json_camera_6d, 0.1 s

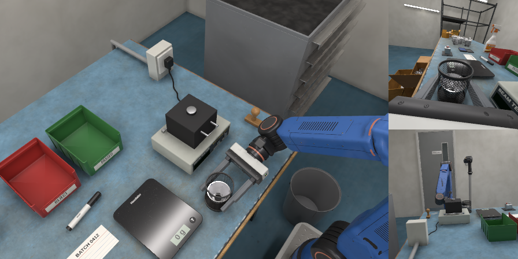R 58 199 927, -71 69 -15, -67 -58 46, 78. Camera 893, 0 -62 -78
{"arm": {"position": [0.058, 0.199, 0.927], "rotation": [-0.230, -0.430, -0.873, -0.669, -0.581, 0.463], "gripper": 0.078}}

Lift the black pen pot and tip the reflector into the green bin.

{"arm": {"position": [0.058, 0.199, 0.927], "rotation": [-0.230, -0.426, -0.875, -0.669, -0.583, 0.461], "gripper": 0.071}}
